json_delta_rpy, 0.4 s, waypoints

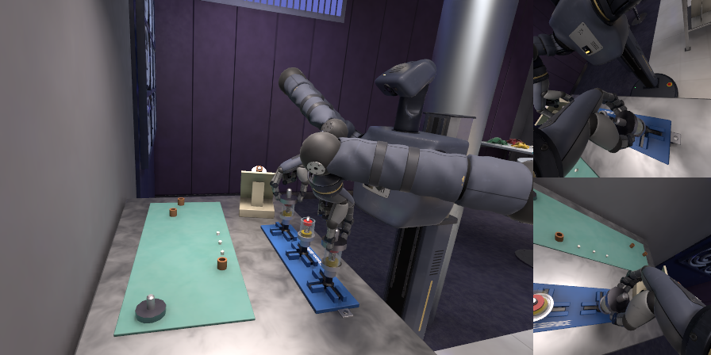R 405 -27 988, 0 1 -100, 86 -50 0, 45, tips 15 16 124, 24 77 125, 6 75 125, -10 42 56, -22 42 51. L 416 242 988, 1 -1 -100, 80 60 0, 44, tips 16 -16 124, 24 -76 125, 6 -76 125, -10 -42 56, -22 -42 51. Base. Camera 777 749 1281, -35 -90 -27, -94 34 8

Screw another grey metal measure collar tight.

{"right": {"position": {"x": -1.6, "y": 0.6, "z": -0.9}, "rotation": {"roll": -0.6, "pitch": 0.4, "yaw": -34.5}, "grip": 0.32, "thumb": {"thumb_x": 2.8, "thumb_y": 17.8, "thumb_z": -3.0}, "index": {"index_x": -1.0, "index_y": -8.3, "index_z": -1.1}, "middle": {"middle_x": 0.1, "middle_y": -6.1, "middle_z": -1.3}, "ring": {"ring_x": -0.2, "ring_y": 0.2, "ring_z": -0.3}, "little": {"little_x": 0.4, "little_y": 0.0, "little_z": -0.1}}, "left": {"position": {"x": 0.7, "y": 0.6, "z": 0.0}, "rotation": {"roll": 0.4, "pitch": 0.3, "yaw": -36.0}, "grip": 0.30, "thumb": {"thumb_x": -2.0, "thumb_y": -17.1, "thumb_z": -3.0}, "index": {"index_x": -1.3, "index_y": 8.4, "index_z": -1.8}, "middle": {"middle_x": 0.1, "middle_y": 8.2, "middle_z": -1.9}, "ring": {"ring_x": -0.2, "ring_y": -0.2, "ring_z": -0.1}, "little": {"little_x": 0.6, "little_y": 0.4, "little_z": 0.2}}}
